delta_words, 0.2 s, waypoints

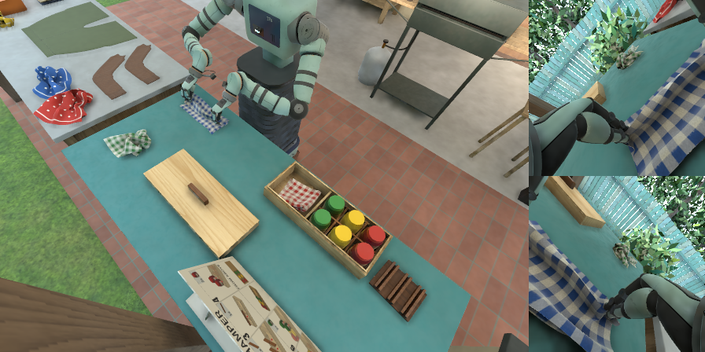R -314 828 989, -10 99 -11, -67 -15 -72, 0, tips 11 36 105, 21 39 105, 2 43 107. L -162 829 849, -10 99 -11, 67 15 73, 0, tips 14 -34 106, 22 -41 105, 4 -39 105. Base. Camera 1646, 6 83 55, 100 -7 0

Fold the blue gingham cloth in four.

R right 7 up 18 away 7 tipaway 0t503518494i496492496m501493496 L right 7 up 18 away 6t500481493i495511496m500505497 B500499500
